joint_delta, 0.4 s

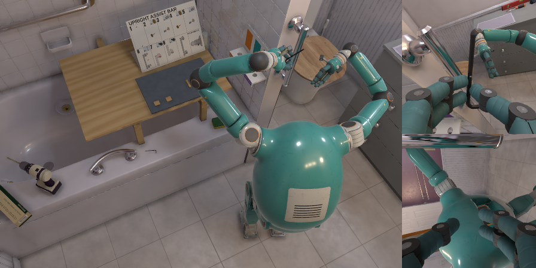R joints 84 70 -21 102 -24 91 -56, 376 -130 1068, -56 76 -32, 17 -27 -95, 24, tips 0 -21 146, 12 20 147, -12 20 147. L joints 150 75 -29 116 -66 89 -69, 305 70 1307, 54 -69 -48, -84 -38 -39, 1, tips 0 9 145, 12 -8 147, -12 -9 146. Torso joints 339. Base. Camera -680 500 2329, 52 -4 -85, -5 -100 2

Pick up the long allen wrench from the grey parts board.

R632546501591480530605499t500500500i500500500m500500500 L472323433524502546259499t500488494i500509495m500508496
